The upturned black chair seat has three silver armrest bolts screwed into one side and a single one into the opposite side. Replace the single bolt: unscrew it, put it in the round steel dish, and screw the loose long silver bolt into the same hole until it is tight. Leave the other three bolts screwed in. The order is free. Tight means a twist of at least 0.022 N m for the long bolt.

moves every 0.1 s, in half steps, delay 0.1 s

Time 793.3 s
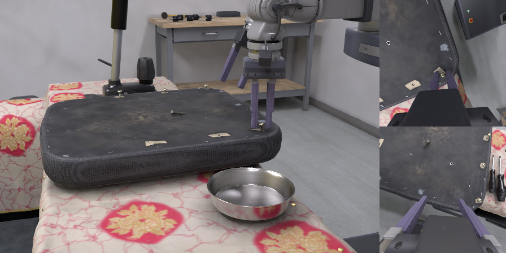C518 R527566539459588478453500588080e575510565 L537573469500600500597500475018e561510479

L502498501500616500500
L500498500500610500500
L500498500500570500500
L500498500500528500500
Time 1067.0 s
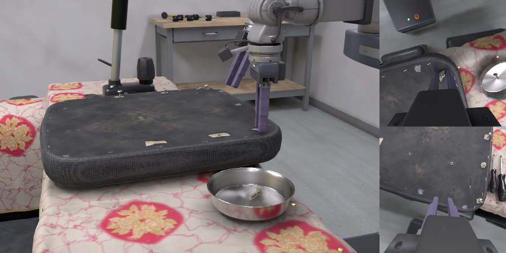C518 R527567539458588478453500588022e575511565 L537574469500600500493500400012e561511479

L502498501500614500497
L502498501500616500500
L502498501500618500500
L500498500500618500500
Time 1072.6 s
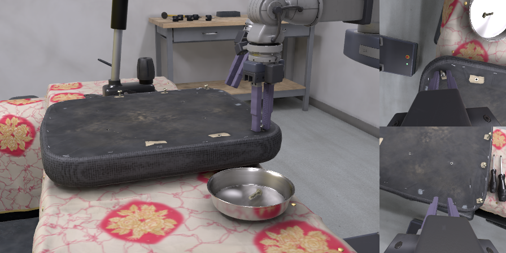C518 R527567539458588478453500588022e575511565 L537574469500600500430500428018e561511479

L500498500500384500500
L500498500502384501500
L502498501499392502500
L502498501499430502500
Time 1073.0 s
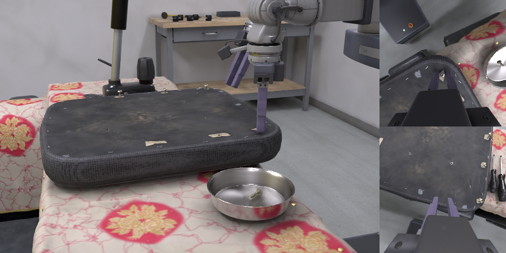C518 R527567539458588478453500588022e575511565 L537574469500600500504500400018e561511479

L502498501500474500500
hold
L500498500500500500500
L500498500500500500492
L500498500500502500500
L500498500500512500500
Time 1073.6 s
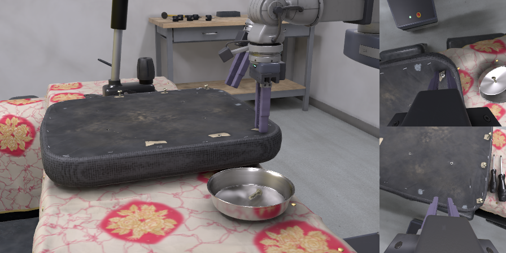C518 R527567539458588478453500588022e575511565 L538574469500600500516500401018e561511478

L500498500500550500500
L502498501500590500500
L502498501500612500500
L502498501500616500500
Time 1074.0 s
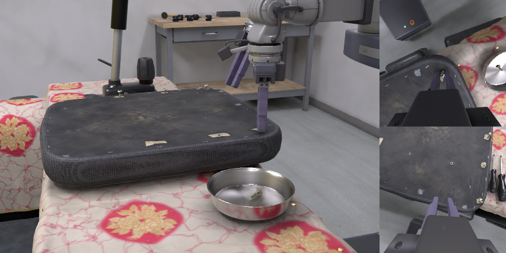C518 R527567539458588478453500588022e575511565 L538574469500600500473500404013e561511479

L502498501500616500497
L500498500500616500497
L500498500500616500497
L500498500500616500497
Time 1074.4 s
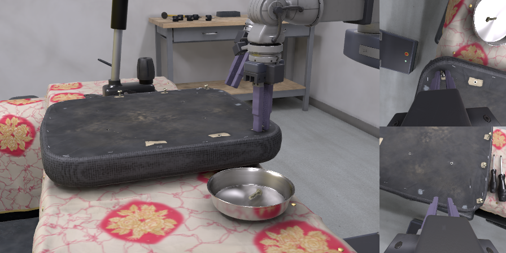C518 R527567539458588478453500588022e575511565 L537574469500600500410500456013e561511478

L502498501500616500497
L502498501500616500497
L502498501498616499497
L500498500498616499497
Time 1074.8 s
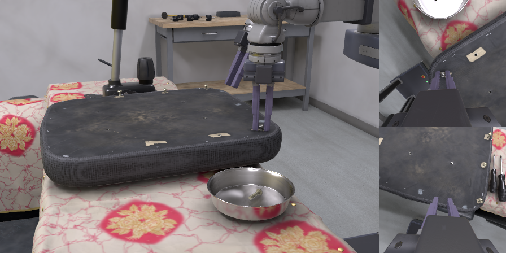C518 R527567539458588478453500588022e575511565 L538574469500600500407500537013e561511478

L500498500500614500505
L500498500500616500500
L502498501499616502500
L502498501499616502500
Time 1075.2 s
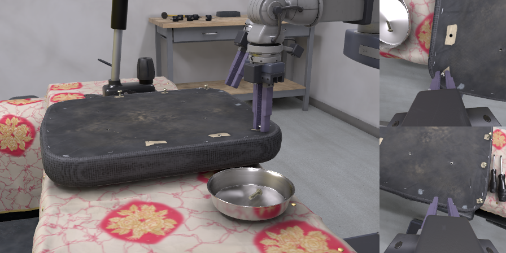C518 R527567539458588478453500588022e575511565 L538574469500600500464500593012e561511479

L502498501500616500500
L500498500498616499500
L500498500498616499500
L500498503500616500500
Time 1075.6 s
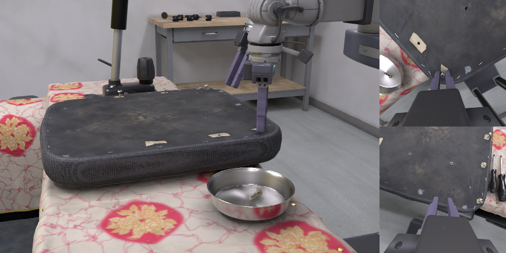C518 R527567539458588478453500588022e575511565 L538574469500600500545500589012e561511479

L500498503500616500500
L502498501500618500500
L502498501500618500500
L502498501500616500500
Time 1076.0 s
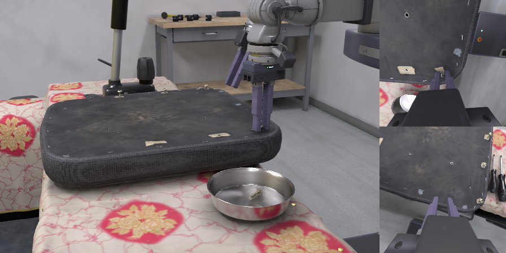C518 R527567539458588478453500588022e575511565 L538574469500600500596500527012e561511479

L500498500500616500500
L500498500500616500500
L502498501500616500500
L502498501499608502500
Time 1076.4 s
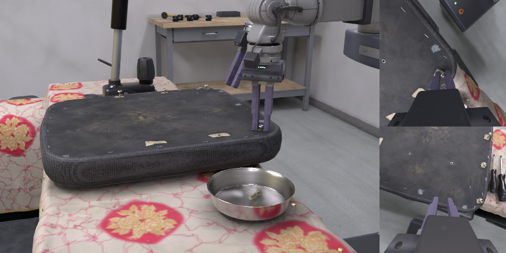C518 R527567539458588478453500588022e575511565 L538574469500600500585500447012e561511479

L500498503500570500500
L502498501500528500500
L500498500
hold
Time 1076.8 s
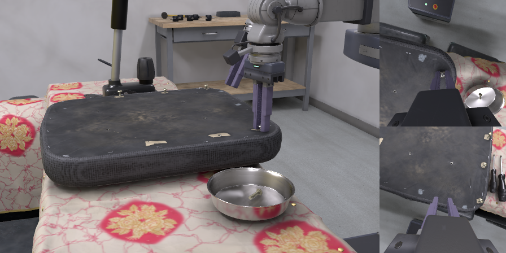C518 R527567539458588478453500588022e575511565 L538574469500600500556500417012e561511479

L500498500500500500510
L500498500500498500506
L500498500500488500500
L500498500500450500500
L500498500500410500500
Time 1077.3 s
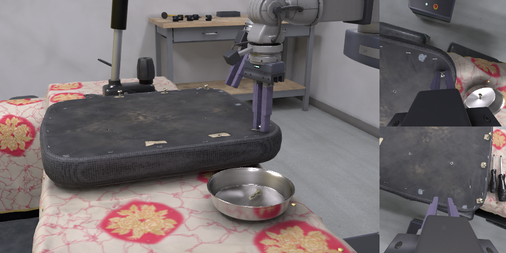C518 R527567539458588478453500588022e575511565 L538574469500600500562500421016e561511478

L500498503500390500500
L500498503500384500500
L502498501500384500500
L500498500500384500500
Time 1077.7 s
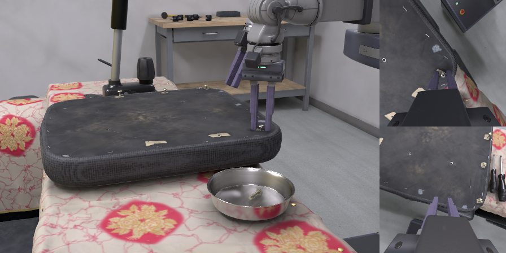C518 R527567539458588478453500588022e575511565 L537574469500600500599500488018e561511479

L500498500500384500500
L500498500500384500500
L502498501500384500500
L502498501500384500500
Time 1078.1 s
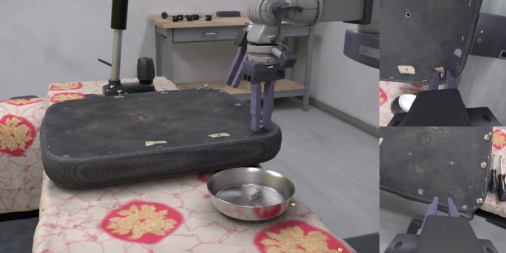C518 R527567539458588478453500588022e575511565 L537574469500600500576500565018e561511478

L500498500500384500500
L500498500500382500500
L500498500500384500500
L500498500500386500500
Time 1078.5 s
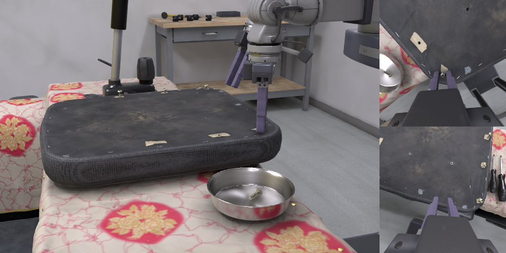C518 R527567539458588478453500588022e575511565 L538574469500600500503500600018e561511478

L500498500500384500500
L502498501500384500500
L502498501500382500500
L502498501500384500500
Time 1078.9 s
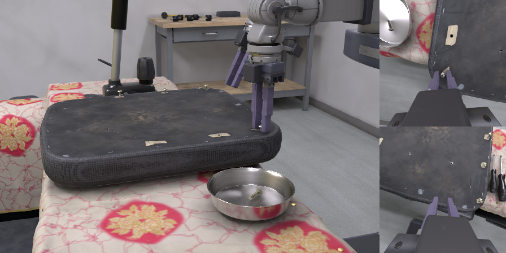C518 R527567539458588478453500588022e575511565 L538574469500600500428500569018e561511479

L500498500500386500500
L500498500500384500500
L500498500499384502500
L500498500499384502500
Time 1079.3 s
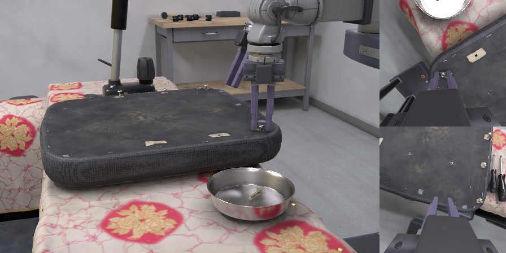C518 R527567539458588478453500588022e575511565 L538574469500600500400500493018e561511479

L500498503502384501500
L502498501502384501500
L500498500500384500500
L500498500500384500500
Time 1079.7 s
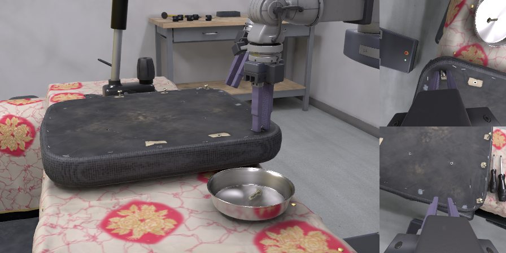C518 R527567539458588478453500588022e575511565 L538574469500600500438500422018e561511479

L500498500500384500500
L502498501500390500500
L500498500500428500500
hold
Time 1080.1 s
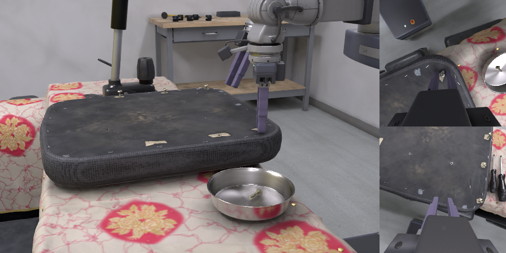C518 R527567539458588478453500588022e575511565 L538574469500600500511500401018e561511479

hold
hold
L502498501500502500492
L502498501500512500500
L502498501500550500500
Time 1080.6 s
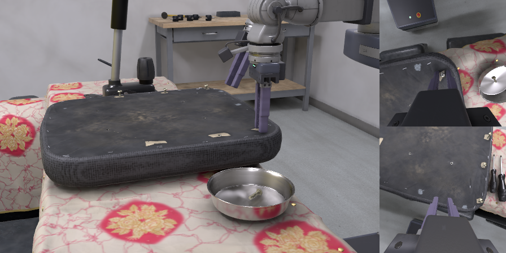C518 R527567539458588478453500588022e575511565 L538574469500600500515500401018e561511478

L500498500500590500500
L499498502500610500500
L499498502500616500500
L499498502500618500497
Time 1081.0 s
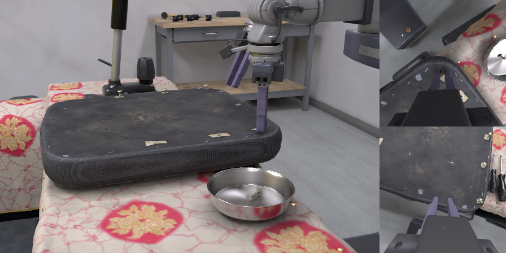C518 R527567539458588478453500588022e575511565 L538574469500600500454500411013e561511478

L499498502500616500497
L499498502500616500497
L500498503500616500497
L500498503500616500497
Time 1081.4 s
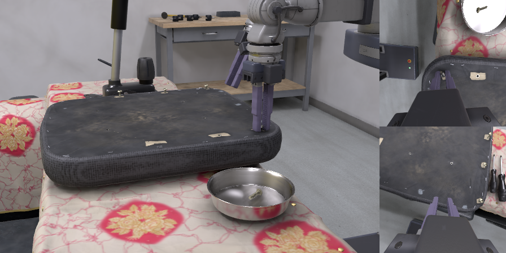C518 R527567539458588478453500588022e575511565 L538574469500600500403500475012e561511479

L500498503500616500500
L500498503500618500500
L502498501500616500500
L502498501500616500500
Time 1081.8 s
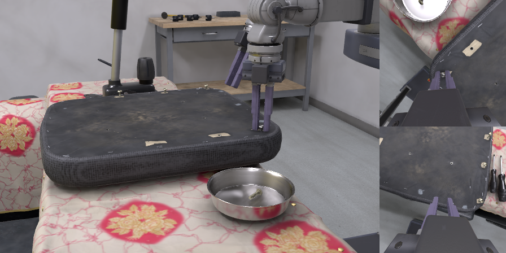C518 R527567539458588478453500588022e575511565 L537574469500600500416500555012e561511479

L502498501500618500500
L502498501500616500500
L502498501500616500500
L502498501500616500500
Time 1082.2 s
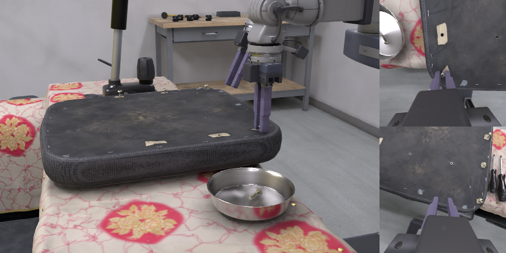C518 R527567539458588478453500588022e575511565 L537574469500600500484500599012e561511478

L502498501498616499500
L502498501498618499500
L502498501500616500500
L502498501500616500500
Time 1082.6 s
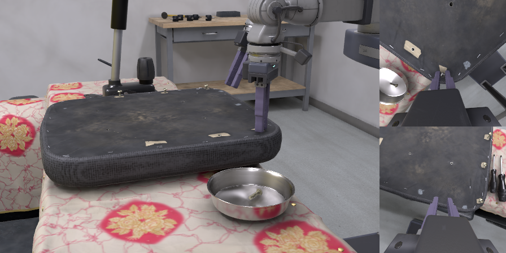C518 R527567539458588478453500588022e575511565 L537574469500600500562500578012e561511479

L500498500500618500500
L500498500500616500500
L500498500500616500500
L500498500499616502500
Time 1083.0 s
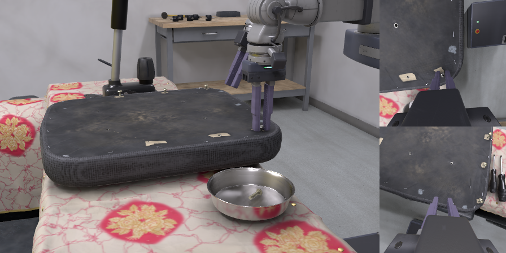C518 R527567539458588478453500588022e575511565 L538574469500600500600500506012e561511478

L500498500499616502500
L500498500500616500500
L502498501500608500500
L502498501500568500500
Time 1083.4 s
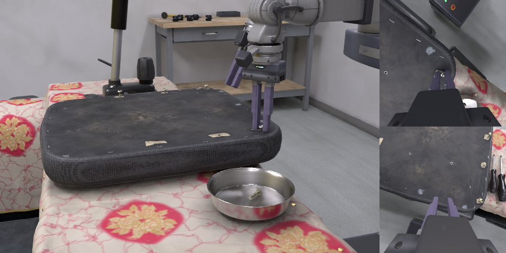C518 R527567539458588478453500588022e575511565 L538574469500600500572500430012e561511478

L502498501500526500500
hold
hold
L500498500500500500500
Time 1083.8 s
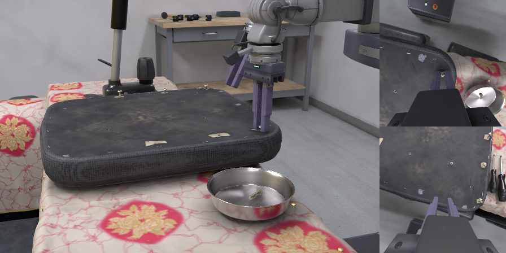C518 R527567539458588478453500588022e575511565 L538574469500600500556500417012e561511479

hold
L500498500500498500506
L502498501500496500500
L502498501500472500500
L500498500500430500500
L499498502500396500500
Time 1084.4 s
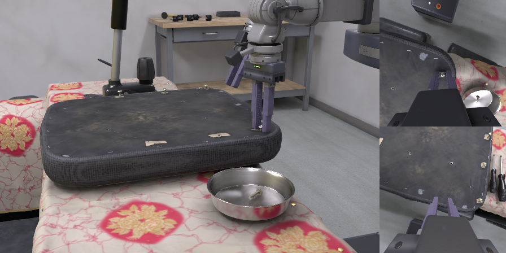C518 R527567539458588478453500588022e575511565 L538574469500600500574500432018e561511478

L499498502500386500500
L502498501500384500500
L502498501500384500500
L500498500500382500500
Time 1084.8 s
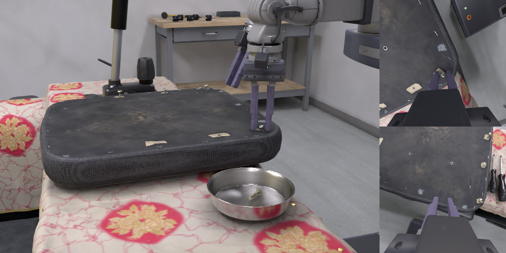C518 R527567539458588478453500588022e575511565 L538574469500600500600500508018e561511479

L500498500500384500500
L500498500500384500500
L500498500500386500500
L500498500500384500500
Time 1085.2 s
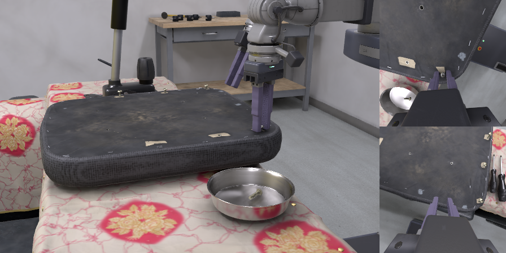C518 R527567539458588478453500588022e575511565 L537574469500600500561500579018e561511478

L502498501500384500500
L502498501500384500500
L500498500500384500500
L500498500500382500500
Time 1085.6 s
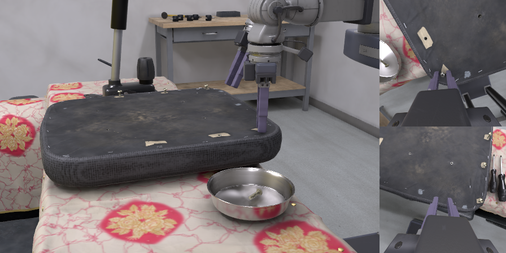C518 R527567539458588478453500588022e575511565 L538574469500600500482500598018e561511479

L500498500500384500500
L502498501500384500500
L502498501500384500500
L500498500500384500500
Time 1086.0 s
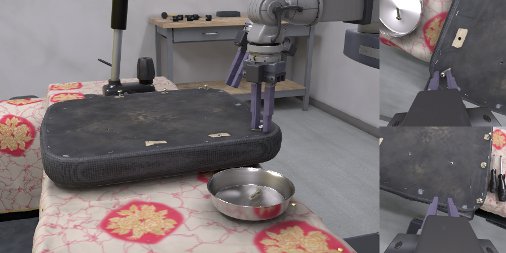C518 R527567539458588478453500588022e575511565 L538574469500600500415500553018e561511479

L500498500502386501500
L500498500502384501500
L502498501500384500500
L499498502500384500500
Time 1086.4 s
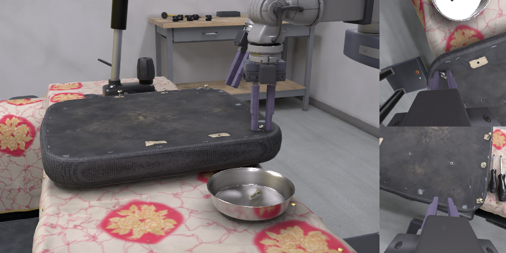C518 R527567539458588478453500588022e575511565 L538574469500600500404500474018e561511478

L499498502500382500500
L500498500500384500500
L502498501500384500500
L502498501500384500500
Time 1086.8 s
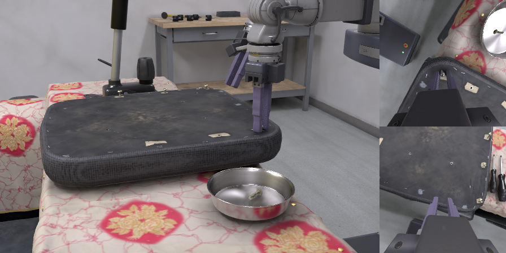C518 R527567539458588478453500588022e575511565 L537574469500600500455500411018e561511478

L500498500500384500500
L500498500500408500500
L500498500499452502500
hold
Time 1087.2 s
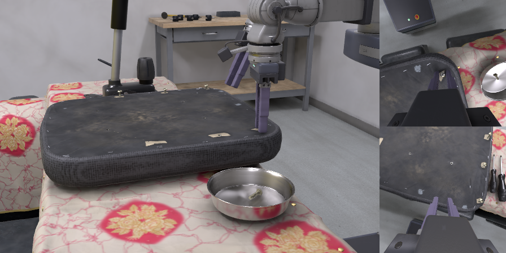C518 R527567539458588478453500588022e575511565 L537574469500600500515500401018e561511478

L502498501
hold
L502498501500502500492
L500498500500504500500
L500498500500528500500
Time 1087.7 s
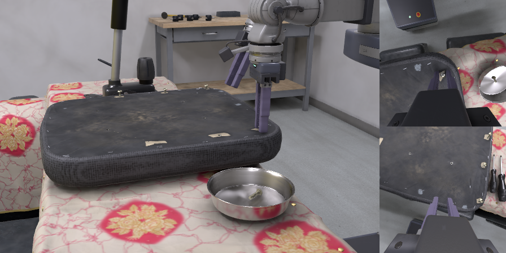C518 R527567539458588478453500588022e575511565 L538574469499600500515500401018e561511479

L500498500500570500500
L502498501500602500500
L502498501498616499500
L502498501498616499497
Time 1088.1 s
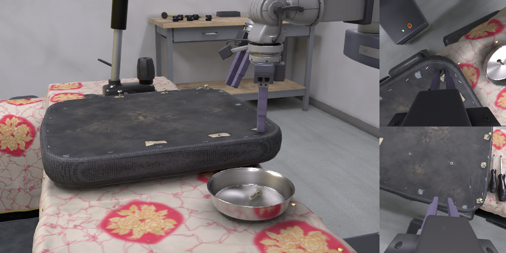C518 R527567539458588478453500588022e575511565 L538574469499600500463500407013e561511479

L500498500500616500497
L500498500500616500497
L500498500500616500497
L502498501498616499497
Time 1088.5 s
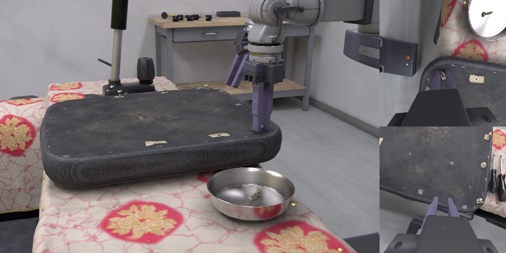C518 R527567539458588478453500588022e575511565 L538574469499600500406499465013e561511478

L502498501498616499497
L502498501500616500505
L500498500500618500500
L500498500500616500500
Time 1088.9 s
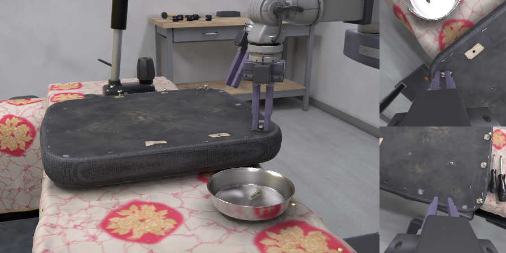C518 R527567539458588478453500588022e575511565 L538574469499600500411499546013e561511478

L502498501498616499500
L502498501498616499500
L502498501500616500500
L500498500500616500500
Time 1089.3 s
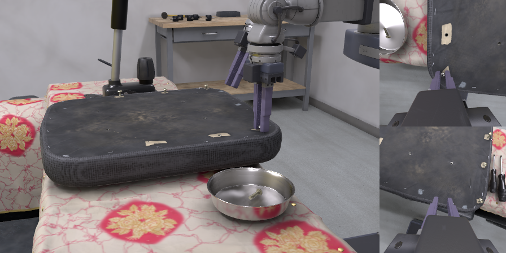C518 R527567539458588478453500588022e575511565 L538574469500600500474500597013e561511478

L500498500500616500500
L502498501500616500500
L502498501499618502500
L502498501499616502500
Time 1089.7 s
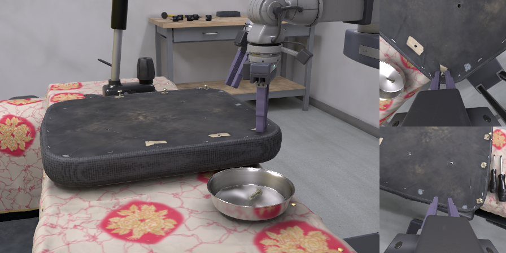C518 R527567539458588478453500588022e575511565 L538574469500600500554500584012e561511478

L499498502498616499500
L502498501498616499500
L502498501500616500500
L502498501502616501500
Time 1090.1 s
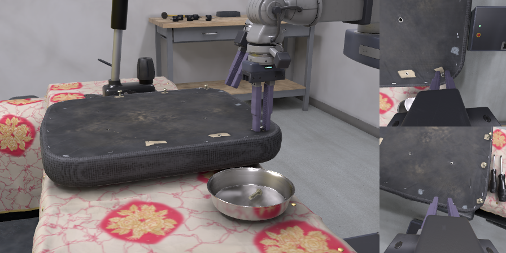C518 R527567539458588478453500588022e575511565 L538574469500600500599500517013e561511479

L500498500500616500500
L502498501499616502500
L502498501499616502500
L502498501500592500500
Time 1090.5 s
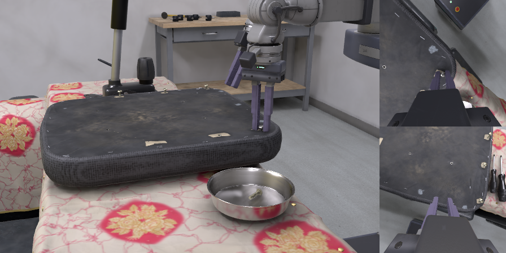C518 R527567539458588478453500588022e575511565 L538574469500600500579500438012e561511479

L502498501500546500500
L502498501500514500500
hold
hold
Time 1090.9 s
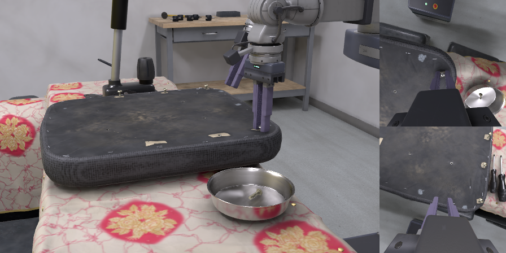C518 R527567539458588478453500588022e575511565 L538574469500600500555500417012e561511479

L502498501500496500510
L502498501500488500505
L502498501500450500500
L499498502500410500500
